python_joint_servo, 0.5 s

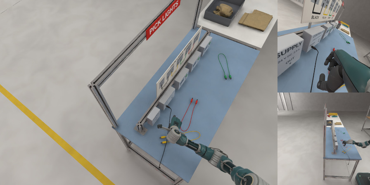R joints 23 21 -9 97 -22 -100 84, 572 -353 960, 26 -12 -96, 12 -98 15, 16, tips 17 25 106, 17 69 108, 6 43 74, -10 40 66, -21 39 59. Torso joints 796. Base. Camera 407 111 2252, 35 -37 -86, -82 -56 -9
arm.servo_j([0.394, 0.364, -0.165, 1.690, -0.392, -1.744, 1.464])
arm.gripper.move(0.016)
arm.move_thumb(0.017, 0.025, 0.106)
arm.move_index(0.017, 0.069, 0.108)
arm.move_middle(0.006, 0.043, 0.074)
arm.move_ring(-0.010, 0.040, 0.066)
arm.move_little(-0.021, 0.039, 0.059)
torso.move(0.796)
base.move(0.000, 0.000, 0.000)

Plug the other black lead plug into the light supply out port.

arm.servo_j([0.401, 0.257, -0.455, 1.739, -0.560, -1.896, 1.282])
arm.move_index(0.017, 0.069, 0.107)
arm.move_middle(0.007, 0.044, 0.074)
arm.move_little(-0.020, 0.038, 0.059)
torso.move(0.797)
